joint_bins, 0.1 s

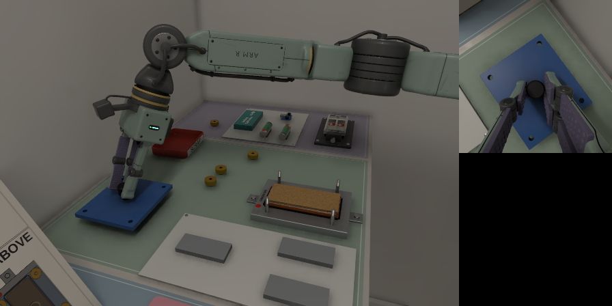R joints 24 91 -78 44 -88 76 -24, 991 50 875, 30 29 -91, 70 -72 0, 23. Torso joints 618. Camera 709 532 1204, 17 -87 -46, -98 -18 -3

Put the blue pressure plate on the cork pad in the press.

136 133 127 145 127 133 152 25 128
